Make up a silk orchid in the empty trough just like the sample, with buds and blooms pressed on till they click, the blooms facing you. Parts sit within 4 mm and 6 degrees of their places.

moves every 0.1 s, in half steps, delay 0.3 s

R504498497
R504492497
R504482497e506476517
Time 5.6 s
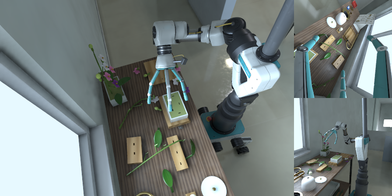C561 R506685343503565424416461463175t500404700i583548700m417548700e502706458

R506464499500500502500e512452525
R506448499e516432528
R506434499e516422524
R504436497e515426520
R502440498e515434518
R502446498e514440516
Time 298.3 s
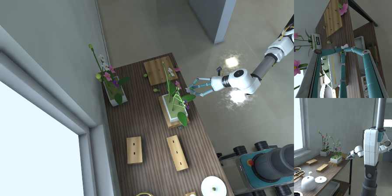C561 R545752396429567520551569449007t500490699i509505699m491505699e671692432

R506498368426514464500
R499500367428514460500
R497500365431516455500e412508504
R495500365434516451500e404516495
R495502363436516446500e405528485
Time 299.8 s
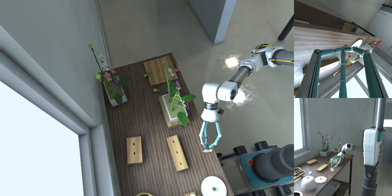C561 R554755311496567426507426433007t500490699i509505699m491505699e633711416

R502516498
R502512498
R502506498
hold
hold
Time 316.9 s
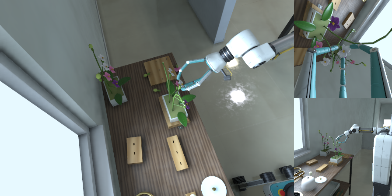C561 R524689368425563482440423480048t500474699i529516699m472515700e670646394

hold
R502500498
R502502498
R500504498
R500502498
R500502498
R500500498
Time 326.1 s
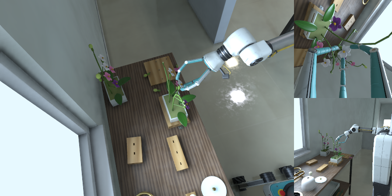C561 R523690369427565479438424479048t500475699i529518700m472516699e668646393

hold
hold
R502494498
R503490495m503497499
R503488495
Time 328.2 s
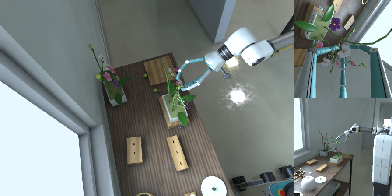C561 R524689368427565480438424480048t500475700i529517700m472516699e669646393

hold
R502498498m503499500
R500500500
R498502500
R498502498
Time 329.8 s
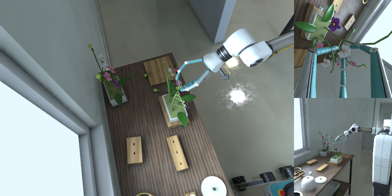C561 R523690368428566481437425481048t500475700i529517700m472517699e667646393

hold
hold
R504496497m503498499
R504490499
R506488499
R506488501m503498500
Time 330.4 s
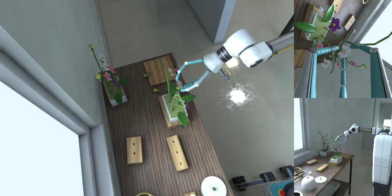C561 R523691368427566481437425481048t500475699i529517700m472517699e667646393

R508490499
R506492499500500498500
hold
hold
hold
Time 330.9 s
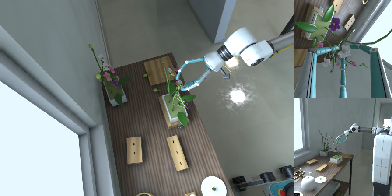C561 R524689368428566481437425481048t500475699i529517700m471517700e668646393

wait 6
R505496495500502502500
R505494495501502504500
hold
hold
R504496497
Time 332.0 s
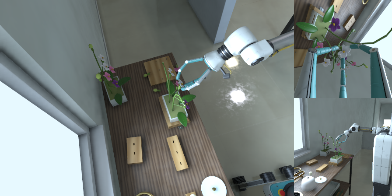C561 R524689368428567481436425481048t500475699i529517700m471517700e668646393

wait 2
R504498499
R502500500
R500500500
R500500498
R500500498
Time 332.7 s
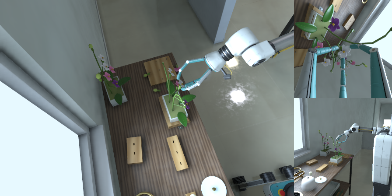C561 R524689368427566481437425481048t500475699i529517700m471517700e669646393

R500500498
R500500498
R500500498
hold
hold
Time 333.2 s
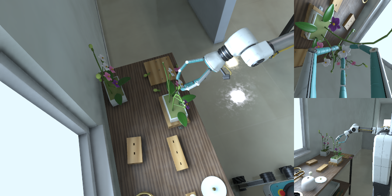C561 R523690368427566481437425481048t500475699i529517700m471517700e668646393

hold
R501498496
R501500496500500498500
R501502496
hold
hold
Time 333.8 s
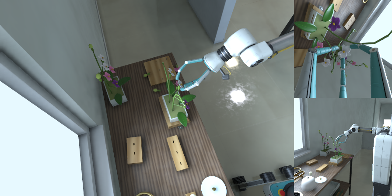C561 R523690368427566481437425481048t500475699i529517700m471517700e668646393

R504498497
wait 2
R504502497
R504504497
R504506497
R504506497t500501500i497499500
Rt500501500i499500500m501500500
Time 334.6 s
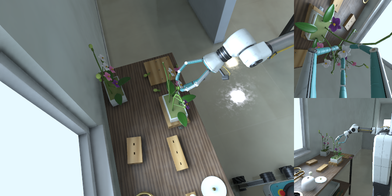C561 R523691368428566481436425481048t500475699i529517700m471517700e667646393

Rt500499500i501500500m499500500
Ri501501500m499501500
Rt500497500i502501500m498501500
Rt500497500i502501500m498501500
Rt500492500i505503500m495503500
Rt500490500
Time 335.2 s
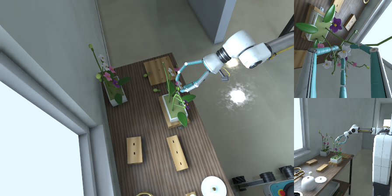C561 R523693368428566481436425481051t500474700i530517700m470517700e667647393

Ri502501500m498501500
Ri499499500m501499500
hold
R510490499
R518484501
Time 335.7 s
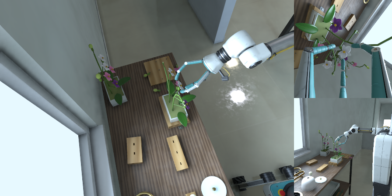C561 R523693368428566481436425481064t500462700i534519700m466519700e667647393

R523480503
R521480503
R514486500
hold
hold
hold
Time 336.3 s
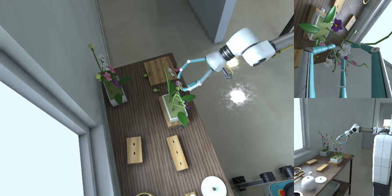C561 R526690369428566481436425481063t500462700i533519700m467519700e670646394

R497490496522480499500t500503500i497499500m503498500
R493482495544460498500t500509500i492496500m508496500
R489476492560444498500t500512500i489494500m511494500
R487474492566436495500t500512500i489494500m511494500
R489474492564434495500t500512500i489493500m511493500
R489474493562434493500t500507499i492495498m508495498
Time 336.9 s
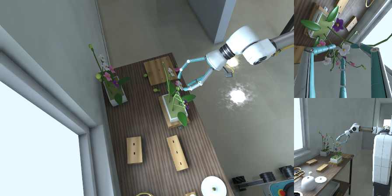C561 R526689369430569481438428468057t500466700i530518700m470517700e668646393

R489480493556440494500t500521492i474485489m526485489
R487482494548446495500t500502499i498499499m502499499
R487488494536458497500t500512497i485491495m515492495
R489494493524470497500t500491504i510506505m490506505
R491498493514484498500t500494503
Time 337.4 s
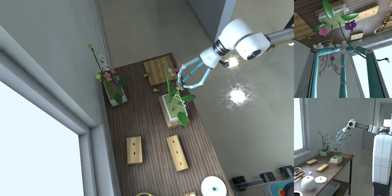C561 R523685368440579484464457417013t500486697i511506697m489506697e657647389

R493502495m490506504
R495502497
R497502496
hold
hold
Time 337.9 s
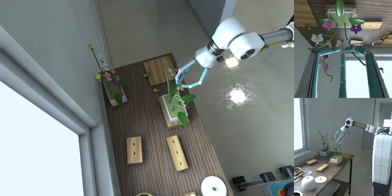C561 R521685367445583487482473405020t500483700i514508699m486508699e650647386

hold
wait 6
R506500499
R508504499502500502500
R508506499
R506506499
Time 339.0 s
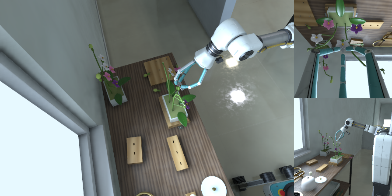C561 R520686367445583487482473405021t500483700i515508699m485508700e649647386

R504504497
hold
R504502497
R504502497
R504504497
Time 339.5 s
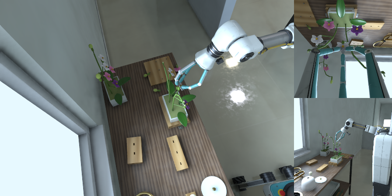C561 R521687367445582487482474405021t500483700i515508699m485508700e651647386

R504504497
R504506497
R504506497m502500499
R502508500i500501500m503499499
R502508500m504499499
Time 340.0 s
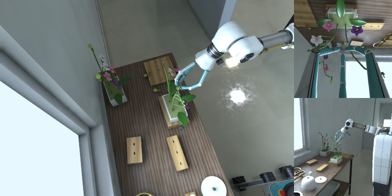C561 R521688367445582487482474405023t500483700i515508699m483509700e651647387

R502510500t500499500m506498499
hold
R504512497i501500501m508497499
hold
R504514499t500501499m507497498
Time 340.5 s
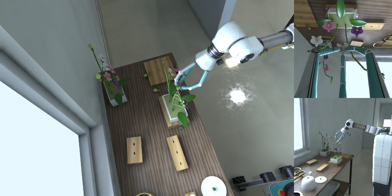C561 R521689367444582487483474405025t500483700i515509699m481511700e651648387

R502516500t500506498i493496498m511494496
R502518500t500511496i487493495m517491494
Rt500515495i481489492m524488491
R502518500t500517494i478487490m531484488
R502520500503500495500t500511497i488493495m527485490
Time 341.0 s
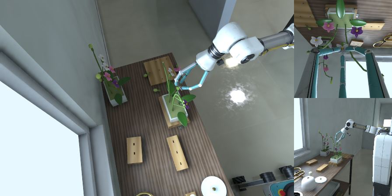C561 R521689367444582487483473405023t500485698i514508699m479510700e652648387

R504522499503500493500t500503500i498496499m519489494
R504526497503500492500t500499502i504498502m513493497
R502528498t500496502i507500503m509495498
R502528500503500493500t500494503i509501504m507496499
R502530500503498492500t500493503i510502504m505497499
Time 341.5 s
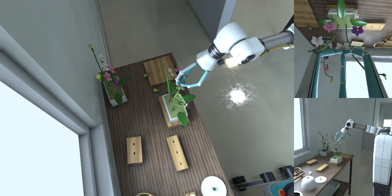C561 R522689368444582489482475405005t500495695i499503693m484509698e652648387

R502530500505498491500t500493503i510503504m505498499
Ri510504504m507498499
R502528498503500492500t500495502m508498499
Rt500499500i504501502m513495498
Rt500504499i498498500m519492496
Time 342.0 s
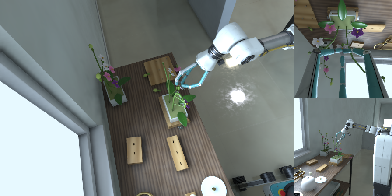C561 R522690368446583490482477404017t500488698i505504696m476511700e651648387

Rt500511496i491494497m527488493
Rt500517493i483490492m536482487
R499520496501500496500t500517493i483489492m538482486
R499520496t500512496i489493495m536482487
Ri492494497
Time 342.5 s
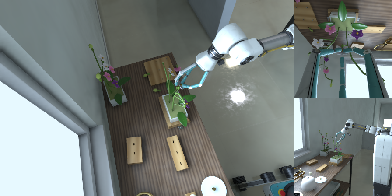C561 R523691369447584491482478404018t500490697i505504695m473512700e651648387

Rt500511497i492493497m535480487
Rt500510497i493494497
R497514496t500506499i498497500m530483490
R497510494t500495502i511504504m517490495
R495502491496498501500t500486504i521510507m506496498
R492490487492498503500t500484505i523511508m505498499
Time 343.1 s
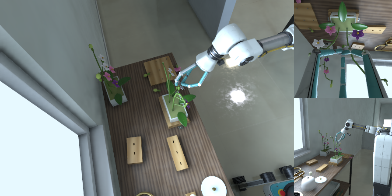C561 R523691369447584491481478404013t500493695i497501692m476514700e650648386

R499480490492498503500t500484505i523513508m506499499
R507472495t500493501i520512506m506497498
R522462501498500502500t500499499i513509503
R537456505t500502499i501501500m502499499
R541460504i494497499m499500501
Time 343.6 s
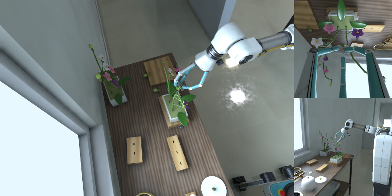C561 R522690368447584488482475405033t500476700i517509698m477514700e650648386

R537470505i493495499
R524482501i495497499
hold
R506494499
hold
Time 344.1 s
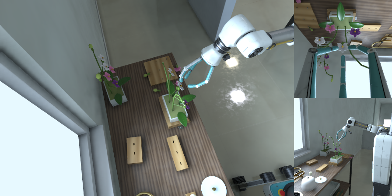C561 R527683369446583488482475405036t500476699i523513700m480512700e655646389

hold
hold
hold
B500497500
B501491500
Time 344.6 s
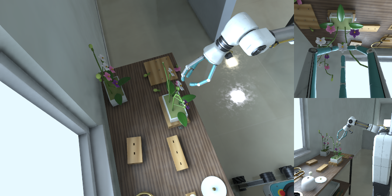C561 R528682369446583488482474405034t500476699i521512700m480512700e656646389

R502498500 B501485500
B501479500
B502474500
B502469500
B502465500
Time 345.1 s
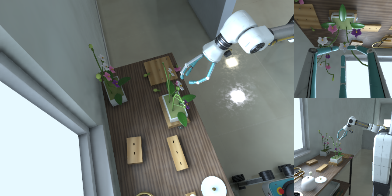C561 R527681372446583488482475405034t500476699i521512700m480512700e655646392

B503461500
B503457500
B503453500
B503449500
B504446500
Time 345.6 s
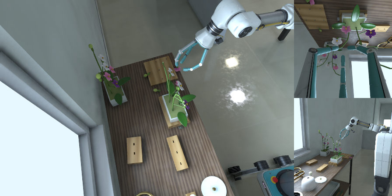C561 R522682392446583488482474405034t500476699i521512700m480512700e651646409

B504444500
B504442500
B504440500
B504438500
B504437500
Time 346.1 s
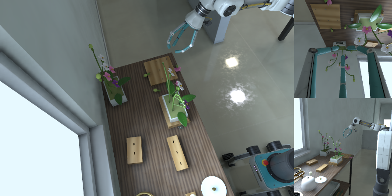C561 R515682420446583488482474405034t500476699i521512700m480512700e643646437

B504437500
B504437499
B504437499
B504438500
B504440500
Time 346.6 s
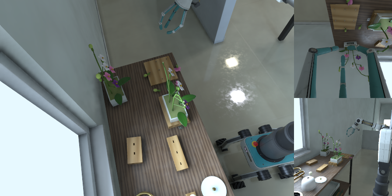C561 R506682453446583488482474405034t500476699i521512700m480512700e635646470

B504442500
B504444500
B503447500
B503451500
B503454500
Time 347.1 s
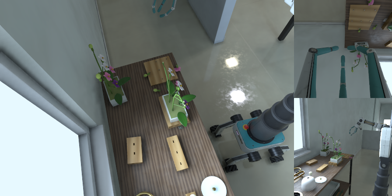C561 R497682489446583488482474405034t500476699i521512700m480512700e625646508

B503457500
B503462500
B502467500
B502471500
B501476500
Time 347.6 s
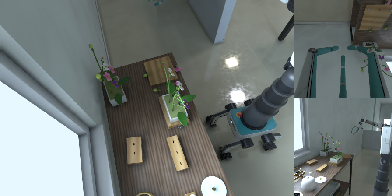C561 R491682511446583488482474405034t500476699i521512700m480512700e620646528

B501481500
B501486500
B501492500
hold
hold
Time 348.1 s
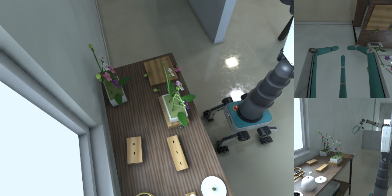C561 R488682524446583488482474405034t500476699i521512700m480512700e616646543

hold
hold
hold
R506504497498500498500m501499500
R516532471491496491500t500505500i495497500m504497500
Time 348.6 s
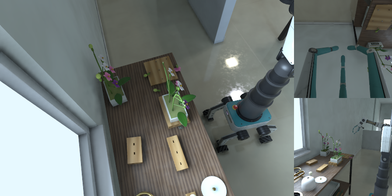C561 R488681524446583488482475405034t500476699i521512700m480512700e615646545

R530566441479490481500
R539592418472488474500t500505500
R541600407469486470500t500510497i488493496m513493496
R543602405469486468500t500501500i499500500m501500500
R545602405469486468500
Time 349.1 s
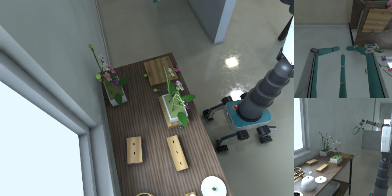C561 R491689518452585480483469406025t500481699i516509700m484509700e615647545

R545604407469486468500
R545606405471486468500
R543606407471486468500i501500500
R543606405471486466500e447532469
R543606405471486466500
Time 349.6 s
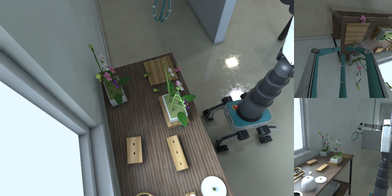C561 R501711497475587457483453414022t500483699i515509699m485508700e611650543

R543606405473486465500
R543608405473484465500
R543608405473484467500
R540600412475486469500
R535586422480488473500
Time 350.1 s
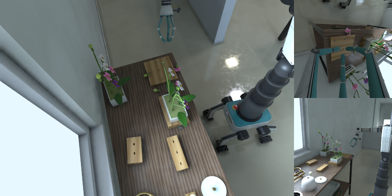C561 R511734476501579439478440423022t500482699i515509699m485509700e601657537

R528564440485492480500
R522544456490494485500
R515524476
R508510489
hold
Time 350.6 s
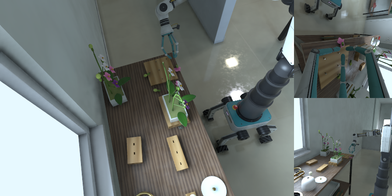C561 R519753459522566428472434431022t500482699i515509699m485509700e590670525

hold
hold
hold
hold
R502496500
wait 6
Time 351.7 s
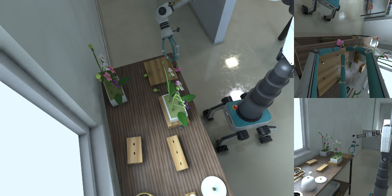C561 R520755457525564427471433431022t500482699i515509699m485509700e588673522

hold
R508508487498500500500
R515520476496500499500
R520528469e494514489
R520526469
R518522471498500500500
R517518475
R513516480
R508510487
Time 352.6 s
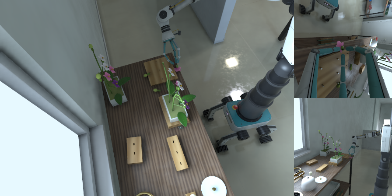C561 R523759453525563426470432433022t500482699i515509699m485509700e588675522

R505504491
hold
hold
Rt500504500i496498500m505497500
hold
